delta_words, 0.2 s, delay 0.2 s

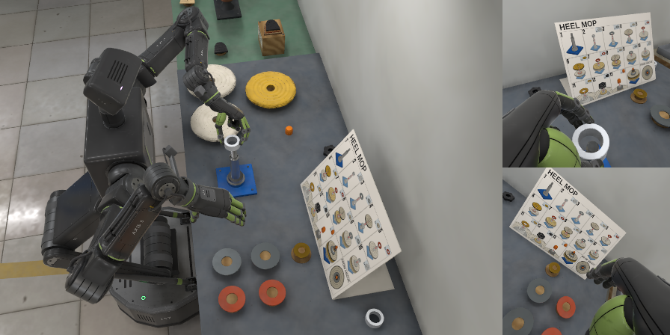R -108 1027 616, 0 100 0, 99 0 15, 96, tips 15 -12 123, 21 106 124, 4 106 125, -13 107 122, -28 104 102. L -86 1166 974, 1 80 -60, -100 0 -1, 42, tips 14 -18 124, 24 -74 126, 6 -75 125, -11 -43 56, -22 -42 51. Base. Camera 2182, -2 80 60, 100 2 0

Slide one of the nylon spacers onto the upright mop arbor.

R away 1 tipaway 0t500500500 L right 1 down 38 near 5 tipaway 0 close 15t505469491i498517496m500514496r500500500l500500500 B500500500
